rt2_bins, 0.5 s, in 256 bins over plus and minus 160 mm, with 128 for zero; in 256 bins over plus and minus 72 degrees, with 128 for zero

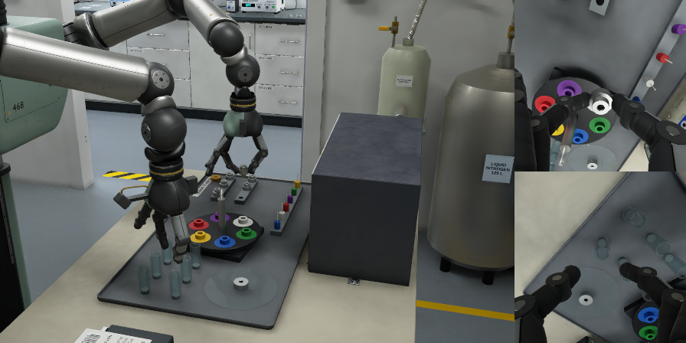R 586 -228 120, -1 0 -100, -78 62 1, 40, tips 0 -30 145, 23 101 131, 0 28 147, -23 101 131. L 602 132 144, -1 1 -100, 95 32 0, 18, tips 0 19 144, 23 -84 143, 0 -16 146, -23 -80 144. Base. Camera 1036 -1081 670, -29 88 -38, 95 31 0

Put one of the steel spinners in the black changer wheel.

0 128 127 128 128 128 128 174 128 128 128 128 128 128 128 128 128 128 128 128 162 46 121 128 127 163 248 128 128 128 128 128 128 128 128 128 128 129 128 128 128 128
